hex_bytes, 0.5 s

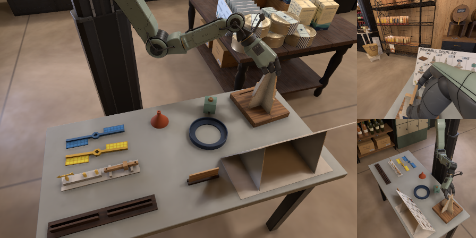R 411 627 872, 54 82 20, 35 0 -94, 32, tips 19 21 148, 19 90 150, 8 54 76, -13 51 68. Camera 876, 0 74 68, 100 0 0

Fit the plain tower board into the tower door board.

7D4805832800800800DA6800800800800800800800800800800800800
